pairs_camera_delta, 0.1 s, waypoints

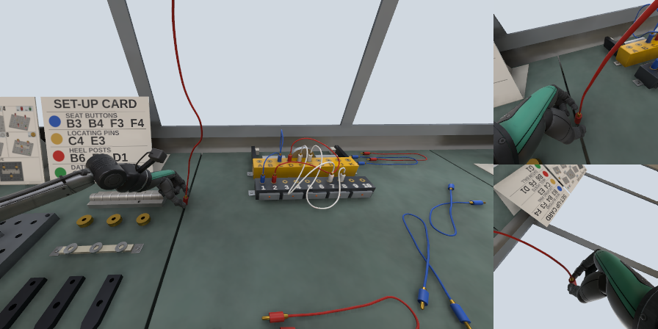R -93 -296 260, 30 -24 92, -95 -19 26, 3, tips 15 34 124, 16 59 126, 6 44 64, -10 42 57, -22 41 52. L -190 103 539, 46 75 47, 7 50 -87, 21, tips 15 -22 124, 15 -72 125, 6 -43 74, -10 -40 66, -21 -39 59. Base. Camera 431, 1 -82 -58

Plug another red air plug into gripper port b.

R: position x=+0 y=-1 z=-1 grip=-3 thumb thumb_x=+1 thumb_y=+8 thumb_z=-2 index index_x=+1 index_y=-8 index_z=-2 middle middle_x=+0 middle_y=+1 middle_z=-1 ring ring_x=+0 ring_y=+1 ring_z=+0 little little_x=+0 little_y=+0 little_z=+0 | L: position x=+0 y=-1 z=+1 grip=-10 thumb thumb_x=+0 thumb_y=-8 thumb_z=+0 index index_x=+0 index_y=+6 index_z=+0 middle middle_x=-1 middle_y=+0 middle_z=-1 ring ring_x=+0 ring_y=+0 ring_z=+0 little little_x=+1 little_y=-1 little_z=-1 | base forward=+0 left=+1 turn_left=+0.0
